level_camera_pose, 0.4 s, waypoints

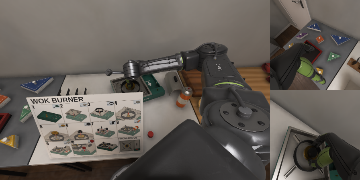R -29 521 474, 0 100 2, 0 -2 100, 48, tips 15 15 124, 23 78 126, 6 78 126, -10 41 66, -22 40 59. L -614 293 208, 35 91 21, 88 -25 -40, 96, tips 15 12 123, 21 -106 124, 4 -106 125, -13 -107 122, -28 -104 102. Base. Head -36 51. Camera 614, 0 78 63, 100 0 0
R493630368500600502500498600048t500500500i500500500m500500500r500500500l500500500 L346573302535591521588475460096t500500500i500500500m500500500r500500500l500500500 B500500500 E500500

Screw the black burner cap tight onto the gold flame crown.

R493630368499600502431498573048l501500500 L347573302
